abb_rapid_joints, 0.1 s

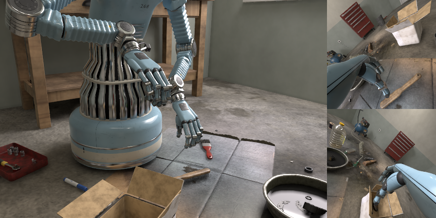R joints 58 68 -66 139 -3 -82 93, 540 -140 447, 0 0 -100, 100 0 0, 62, tips 16 50 128, 25 128 127, 7 128 127, -11 129 122, -28 131 106. L joints 17 32 -45 101 -30 -43 64, 429 85 207, -12 3 -99, -97 22 12, 70, tips 16 -46 128, 25 -132 128, 7 -132 127, -11 -133 123, -28 -135 106. Torso joints 25. Camera 1212 -610 682, -76 57 -31, 60 80 1
T_ROB_R: MoveAbsJ [57.7,68.4,-66.5,139.4,-3.2,-81.9,92.8], vmax, fine, tool0;
T_ROB_R: g_MoveTo 62.1;
T_ROB_R: Set_thumb [16.3,49.5,127.9];
T_ROB_R: Set_index [24.9,127.9,127.1];
T_ROB_R: Set_middle [6.5,128.3,127.2];
T_ROB_R: Set_ring [-11.1,128.8,122.4];
T_ROB_R: Set_little [-27.6,131.5,105.9];
T_ROB_L: MoveAbsJ [17.5,32.4,-45.2,100.9,-29.7,-42.6,64.2], vmax, fine, tool0;
T_ROB_L: g_MoveTo 69.9;
T_ROB_L: Set_thumb [16.0,-45.8,128.1];
T_ROB_L: Set_index [24.8,-132.5,127.7];
T_ROB_L: Set_middle [6.9,-131.9,127.0];
T_ROB_L: Set_ring [-11.2,-132.8,122.5];
T_ROB_L: Set_little [-27.6,-135.3,106.2];
Set_torso [25.3];

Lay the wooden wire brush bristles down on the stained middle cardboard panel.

Stop;
